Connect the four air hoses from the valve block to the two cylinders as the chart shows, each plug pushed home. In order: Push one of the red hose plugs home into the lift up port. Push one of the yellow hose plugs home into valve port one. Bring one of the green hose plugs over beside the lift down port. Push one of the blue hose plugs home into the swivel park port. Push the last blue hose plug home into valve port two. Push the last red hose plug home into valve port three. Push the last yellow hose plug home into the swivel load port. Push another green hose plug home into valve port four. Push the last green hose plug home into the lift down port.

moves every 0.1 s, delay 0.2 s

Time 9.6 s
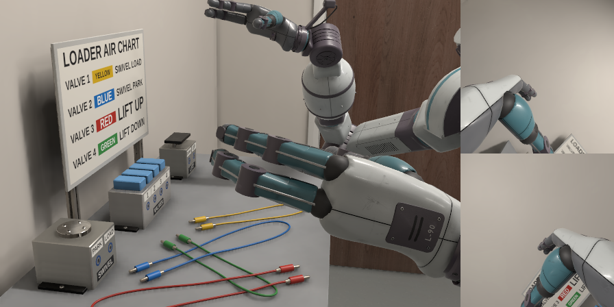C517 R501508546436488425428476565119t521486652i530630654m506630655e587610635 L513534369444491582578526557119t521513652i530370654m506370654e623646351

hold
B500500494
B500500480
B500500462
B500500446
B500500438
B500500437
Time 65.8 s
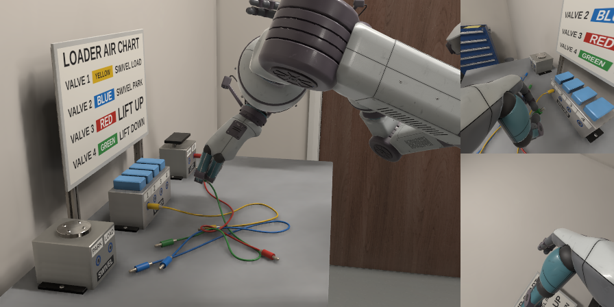C517 R523508589417488445448476582119t521486652i530630654m506630655e631610652 L483597527456586526534489593000t524456633i527428636m509444579e526513432

L511505552505502498500
L511506551504502496500t502489495i502511494
L509506549503503492500t502487494i502513493
L508504547502504487500t502485492i502515491
L506503543502505483500t503483491i503517490e499514526
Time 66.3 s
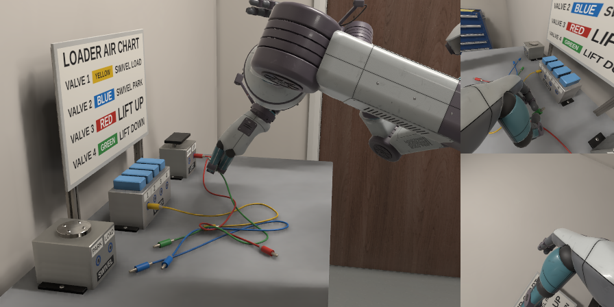C517 R523508589417488445449476582119t521486652i530630654m506630655e630610652 L489600554457583535536480591000t524456633i527428636m509444579e524518452

L505503540502505482500t503481490i504518489
L503504540503506483500t504480489i504519488
L501508542504506484500t504479489i504520488
L491512540505505487500
Re499500500 L482516535505504491500e497541524
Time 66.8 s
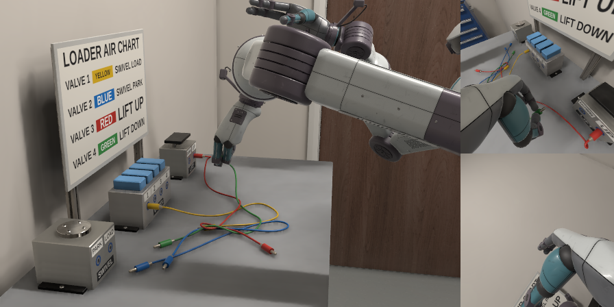C517 R523508589417488445449476582119t521486652i530630654m506630655e631610652 L493603576486591540535467588000t524455633i527428636m509444579e524526468

L473516523504503495500e494549516
L470515512e496539512
L472508504
L481503503
L489499501
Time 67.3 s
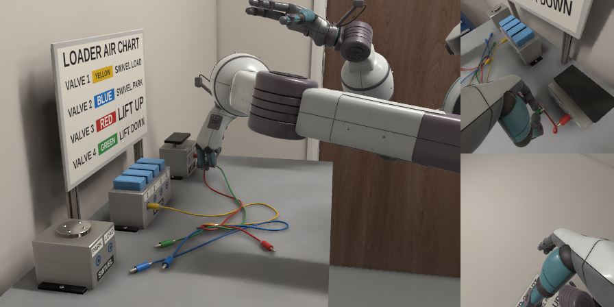C517 R523508589417488445448477582119t521486652i530630654m506630655e630610652 L482610590500590545535458584000t524455633i527428636m509444579e523545480

Lt504481490i504519488m500500499
Lt503485492i503515490m500500498
Lt502489494i502512493
Lt502490495i502510494
hold
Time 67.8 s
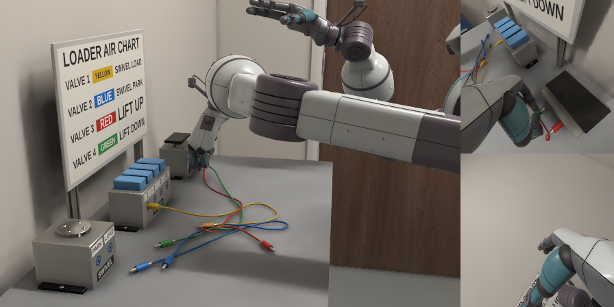C517 R523508589417488445448476582119t521486652i530630654m506630655e630610652 L479610590499589545535458584000t524455634i527428636m509444578e523547481

Lm500500501
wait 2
L499500500500499500500
L497499500
L495499500500498500500
L494499500500498500500
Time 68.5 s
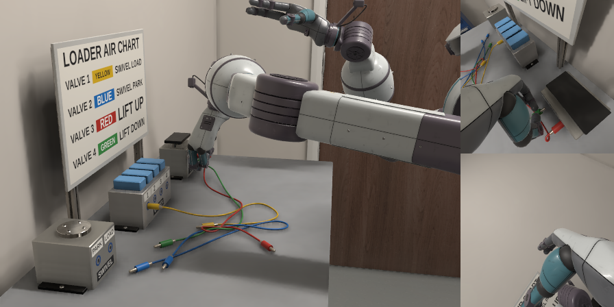C517 R523508589418488445448476582119t521486652i530630654m506630655e630610652 L478610590499589545535458584000t524455634i527428636m509444578e523547481

L495499500500498500500
L496499501
L497500501
L497500501
L497500501
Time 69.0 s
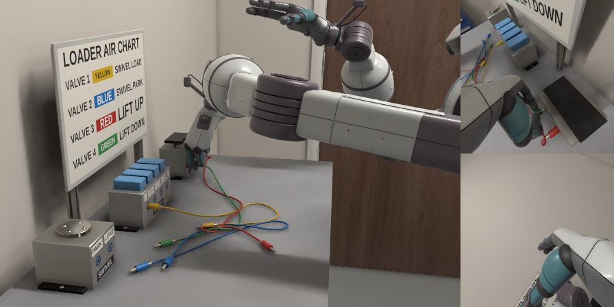C517 R523508589417488445448476582119t521486652i530630654m506630655e630610652 L476610590498589545532458585000t524455634i527428636m509444578e523547482

L496500501t503489495i502511494
L495500501t504487493i503513492
L494500501t504485492i503515491
L494500501t505483491i503516490
Lt505481490i503518489
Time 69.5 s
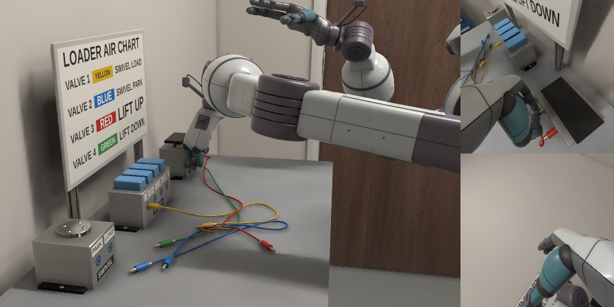C517 R524508589417488445448476582119t521486652i530630654m506630655e630610652 L475610591498589545533458585000t523455634i527428636m509444578e524547483

Lt506479488i504520488
hold
L497499499i502519487
Lt505484491i502515491
L498499499500499499500t502494497i501505497
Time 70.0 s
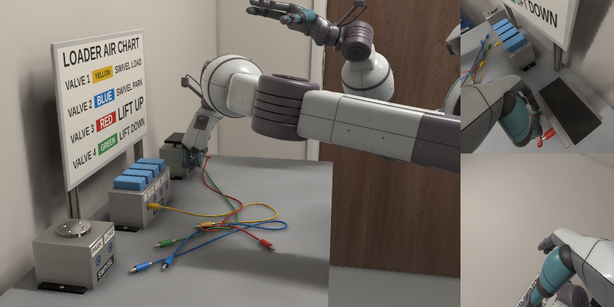C517 R524508589418488445448476582119t521486652i530630654m506630655e630610652 L474610591498589545533458585000t522455634i528429636m509444578e524548484

L500499499500498499500t500501500i499500500
L501499500500497498500i496499500
L504501500499495497500t501502500i499498500
L510501500498491494500i500498500
L515501500498488493500t502497499i499503499m500502515
